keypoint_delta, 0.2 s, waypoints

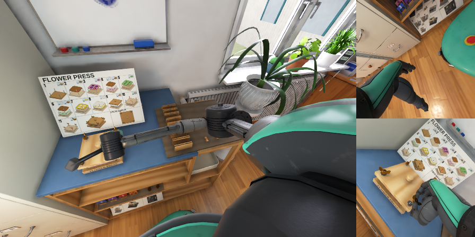R -249 486 276, -4 100 7, -60 -8 80, 2, tips 17 34 106, 19 57 108, 7 45 63, -10 42 56, -22 42 51. L -328 911 -265, 2 92 -39, 52 -34 -78, 96, tips 15 12 123, 21 -106 124, 4 -106 125, -13 -107 122, -28 -104 102. Base. Head -33 43. Camera 1368, 2 72 70, 100 -3 0

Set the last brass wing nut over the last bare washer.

R499504499495500506501500498t501509496i501491495m500499501r500500500l501499500 L500500499500500501500500502t500500500 B500500500 E501499
